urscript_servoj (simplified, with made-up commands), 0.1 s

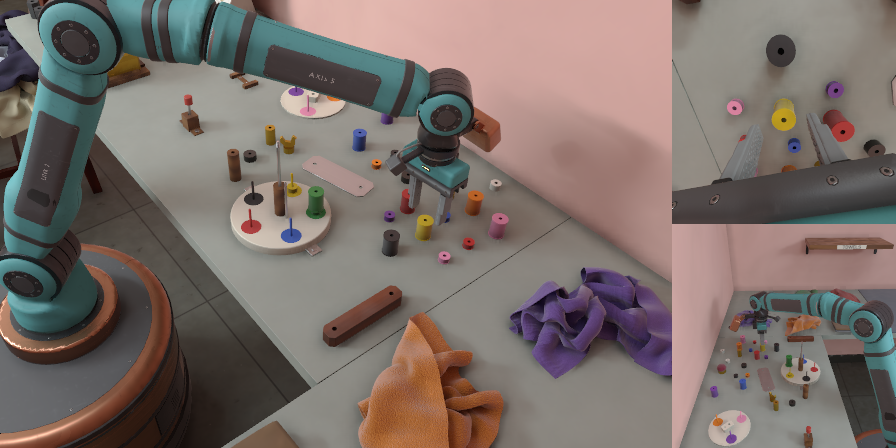R joints 41 20 84 0 76 -49, 663 -515 67, 0 0 -100, -14 99 0, 52. Base. Camera 28 -1089 817, 44 58 -69, 82 -58 3
servoj([0.7085, 0.3469, 1.4677, 0.0017, 1.3180, -0.8494])
rq_move(135)
set_base([0.000, 0.000, 0.0000])

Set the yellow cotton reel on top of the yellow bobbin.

servoj([0.7085, 0.3474, 1.4719, 0.0013, 1.3120, -0.8492])
set_base([0.000, 0.000, -0.0001])
